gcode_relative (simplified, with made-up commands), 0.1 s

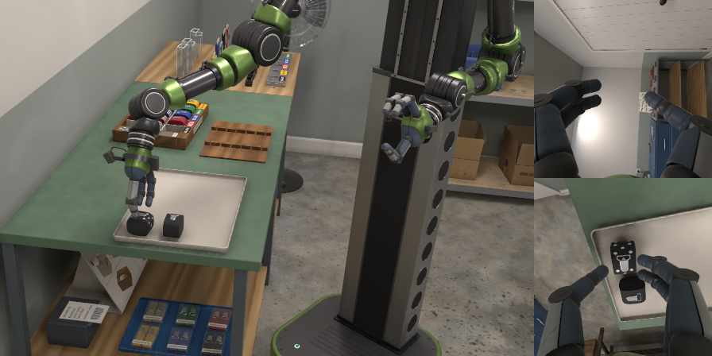R 699 -249 75, -1 -1 -100, -86 -51 1, 40, tips 0 -29 145, 12 28 147, -12 28 146. L 442 221 349, 99 -6 16, 17 11 -98, 55, tips 0 37 135, 12 -35 135, -12 -36 136. Base. Camera 1587 831 845, -70 -56 -44, -65 76 7

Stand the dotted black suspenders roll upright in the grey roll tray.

T1 G91 G1 X-0.1 Y0.0 Z-5.5 A0.0 B0.0 C0.0 S45.5
T2 G91 G1 X0.0 Y0.0 Z0.0 A0.0 B0.0 C0.0 S55.2
